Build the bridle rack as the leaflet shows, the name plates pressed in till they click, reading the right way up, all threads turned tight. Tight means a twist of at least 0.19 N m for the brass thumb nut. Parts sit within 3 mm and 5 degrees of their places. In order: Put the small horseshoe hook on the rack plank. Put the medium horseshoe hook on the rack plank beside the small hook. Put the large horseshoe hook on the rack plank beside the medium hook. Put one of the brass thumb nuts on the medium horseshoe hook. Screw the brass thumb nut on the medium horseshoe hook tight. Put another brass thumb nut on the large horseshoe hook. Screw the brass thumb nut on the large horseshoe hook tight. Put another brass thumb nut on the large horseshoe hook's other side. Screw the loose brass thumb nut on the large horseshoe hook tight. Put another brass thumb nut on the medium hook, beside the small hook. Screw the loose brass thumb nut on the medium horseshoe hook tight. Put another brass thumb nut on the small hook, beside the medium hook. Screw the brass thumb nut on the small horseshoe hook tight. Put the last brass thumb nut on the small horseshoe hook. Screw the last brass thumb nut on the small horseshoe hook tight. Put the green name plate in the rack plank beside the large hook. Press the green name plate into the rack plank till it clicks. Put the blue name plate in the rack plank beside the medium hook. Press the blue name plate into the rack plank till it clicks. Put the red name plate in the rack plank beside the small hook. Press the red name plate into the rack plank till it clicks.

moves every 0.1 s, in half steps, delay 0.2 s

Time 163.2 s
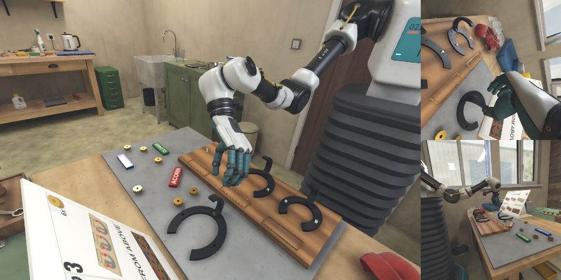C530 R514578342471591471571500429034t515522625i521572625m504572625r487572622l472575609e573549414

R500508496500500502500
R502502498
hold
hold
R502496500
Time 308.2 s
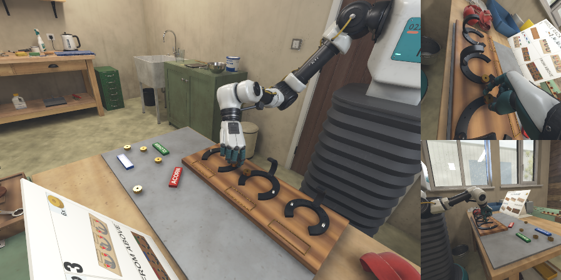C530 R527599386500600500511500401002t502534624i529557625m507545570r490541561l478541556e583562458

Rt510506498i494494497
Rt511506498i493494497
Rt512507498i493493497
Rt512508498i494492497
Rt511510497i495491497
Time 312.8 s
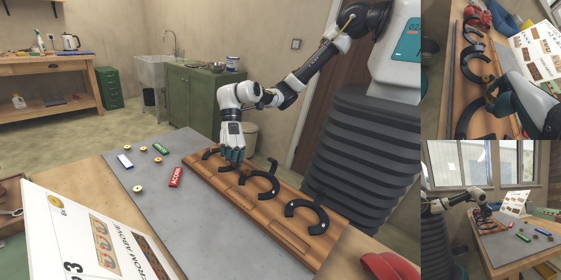C530 R527600386500600500511500401009t509530625i521561626m507545570r490541561l478541556e583562458

Rt503497500i499503500
Rt501496500i499504500
Rt496498500i504502500
Rt489501500i510500500
Rt485505500i514495500
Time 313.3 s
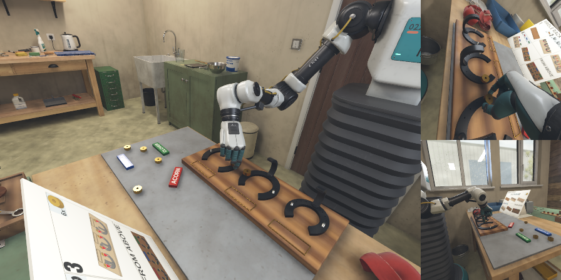C530 R527600386500600500511500401014t517526625i515565626m507545570r490541561l478541556e583562458

Rt487507500i513493500
Rt494508499i505492499
Rt502509499i498491498
Rt508510499i494490498
Rt510507499i495492498
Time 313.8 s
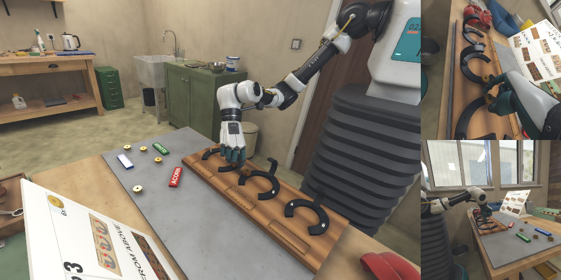C530 R527599386500600500511500401006t501532625i531560626m507545570r490541561l478541556e583562458

Ri495493498
Rt509506499
Rt509506499i494494497
Rt511507498i494494497
Rt512507498i493494497
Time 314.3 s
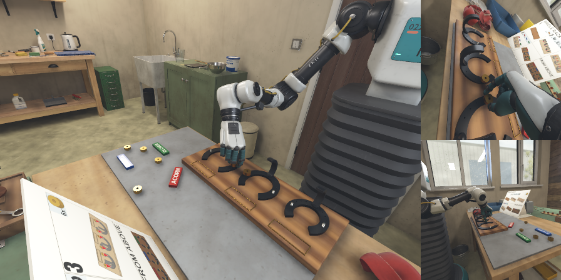C530 R527599386500600500511500401003t504533624i527557626m507545570r490541561l478541556e583562458

R502498500t512508498i494493497
Rt511510497i494491497
Rt510511497
Rt505501499i497500499
Rt503498500i499502500
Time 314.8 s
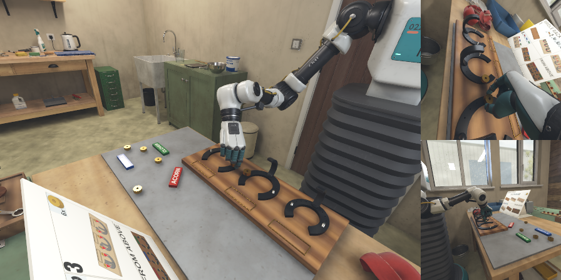C530 R527600386500600500511500401010t512529625i518562626m507545570r490541561l478541556e583562458

Rt501496500i499504500
Rt498497500i502503500
Rt492499500i508501500
Rt486503500i513497500
Rt486507500i514493500
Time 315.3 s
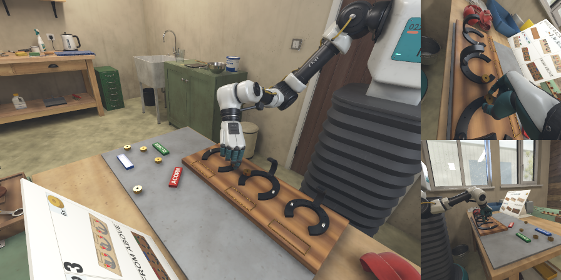C530 R527600386500600500511500401015t516526624i515566626m507545570r490541561l478541556e583562458

Rt491508499i508492499
Rt500509499i501491498
Rt506510499i495490498
Rt508510499i494490498
Rt509507500i495493498
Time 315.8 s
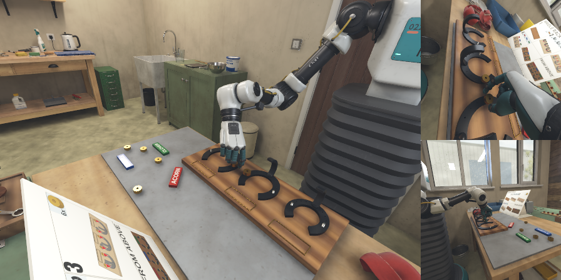C530 R527600386500600500511500401005t501532624i531559625m507545570r490541561l478541556e583562458

Ri495494497
Rt510506499i495494497
Rt511506498i494494497
Rt512507498i494494497
Rt512508498i493493497
